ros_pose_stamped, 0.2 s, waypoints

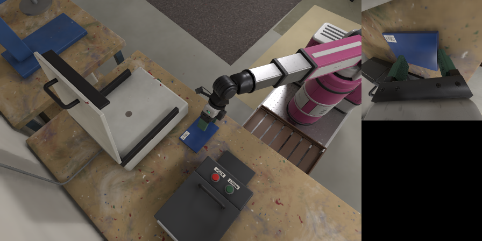R 713 -302 35, 47 0 -88, -88 -1 -47, 69. Camera 1055 -85 904, -29 -32 -90, -67 74 -5
pose: {position: {x: 0.7133, y: -0.3021, z: 0.0347}, orientation: {x: -0.688, y: 0.685, z: -0.172, w: 0.169}}
gripper: {position: 0.0687}

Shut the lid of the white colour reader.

pose: {position: {x: 0.7119, y: -0.3020, z: 0.0441}, orientation: {x: -0.688, y: 0.685, z: -0.172, w: 0.169}}
